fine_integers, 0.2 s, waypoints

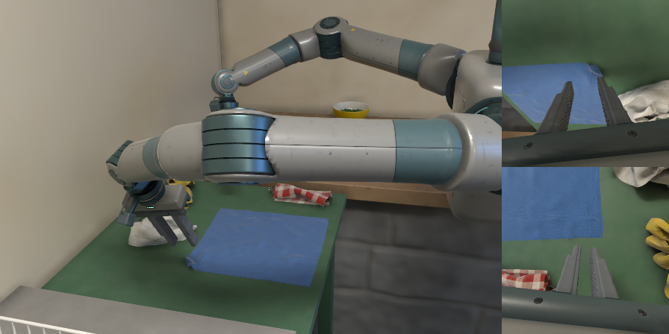R 693 -202 101, -11 28 -95, 97 -17 -17, 16. L 689 161 97, -14 -44 -89, 99 -1 -16, 40. Base. Camera 241 1066 694, 27 -88 -39, -96 -28 -4
69262,-20224,10148,-21937,-18099,-1315,1578,68939,16072,9731,19949,20575,-6265,4030,0,0,0

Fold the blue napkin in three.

66792,-20219,11248,-22172,-18671,-1517,3977,66474,16045,10772,23613,17383,-5461,4030,11,-19,-2
